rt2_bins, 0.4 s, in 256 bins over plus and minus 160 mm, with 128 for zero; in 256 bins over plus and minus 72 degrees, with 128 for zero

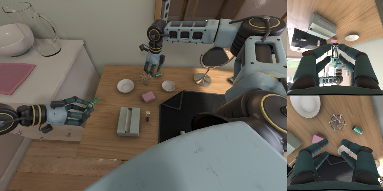R 480 -323 150, 0 1 -100, 35 -94 -1, 30, tips 19 -24 130, 19 23 130, -19 23 130, -19 -25 131. L 400 51 201, 7 -72 -69, 99 11 -2, 14, tips 19 15 130, 19 -15 130, -19 -17 130, -19 16 130. Base. Head -31 57. Camera 113 -37 622, 46 -28 -84, -52 -85 0

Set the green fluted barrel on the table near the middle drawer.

0 151 99 117 128 128 187 176 128 128 128 128 128 128 128 128 128 128 128 128 128 128 128 128 128 128 255 128 128 128 128 128 128 128 128 128 128 128 128 128 128 128 128 128
